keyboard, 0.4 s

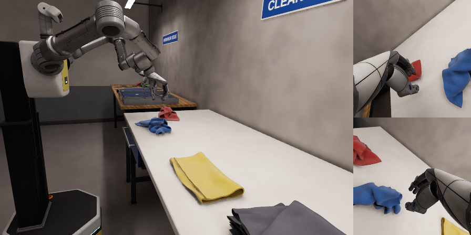R -99 193 1214, -5 100 -2, 94 5 33, 35, tips 14 25 134, 24 77 135, 6 76 136, -11 77 132. L -185 193 1459, -5 100 -2, -94 -5 -33, 35, tips 14 -25 134, 25 -76 136, 6 -76 135, -11 -77 132. Base. Camera 1227, 1 24 97, 100 -3 0

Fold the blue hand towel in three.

R> x1 B 0 20 0.0
